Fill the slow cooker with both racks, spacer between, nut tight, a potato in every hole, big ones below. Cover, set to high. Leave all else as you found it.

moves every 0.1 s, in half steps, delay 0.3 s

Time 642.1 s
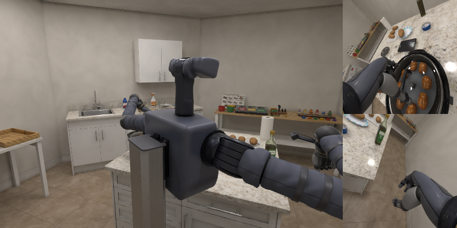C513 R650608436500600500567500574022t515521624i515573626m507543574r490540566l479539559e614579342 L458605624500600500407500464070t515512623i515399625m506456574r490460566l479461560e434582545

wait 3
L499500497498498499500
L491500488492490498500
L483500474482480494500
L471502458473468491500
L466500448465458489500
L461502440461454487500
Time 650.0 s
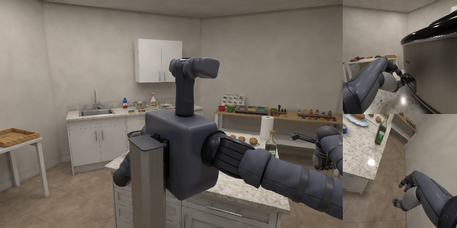C513 R650608436500600500567500574022t515521624i515573626m507543574r490540566l479539559e615579342 L441664594483558579576559473000t516464624i519447625m506455563r490457556l478458551e439635477

Lt500504500i499496500
Lt501511500i499488501m500502503r500502504l500501504
L497502501t501511500i499488501m500501504r500501504l500501503
Lt501506500m500501508r500502507l501502506
Lt500501500i499496500m500500505l500500503
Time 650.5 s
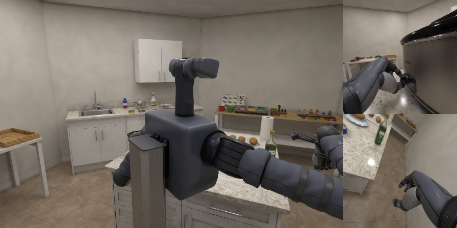C513 R650608436500600500567500574022t515521624i515573626m507543574r490540566l479539559e615579342 L441664595483558579576559473004t514468624i517443625m506455563r490457556l478458551e439635477

Lr500500504l500500503
Lm500500502r500500502l500500502
L499500497m500500502r500500502
L497494482m500500502r500500502
L493486464m500500502r500500502l501500501e476478474
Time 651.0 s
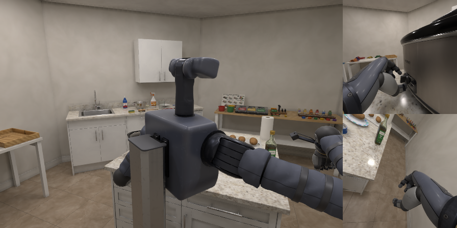C513 R650608436500600500567500574022t515521624i515573626m507543574r490540566l479539559e615579342 L441665595483559579576559473018t515476624i515431626m507456570r490459563l478460557e439635477

L490480446m500500502e453458470
L489476436e445448468
L491482444l500501501e461458468
L495488460e481476473
L498492480
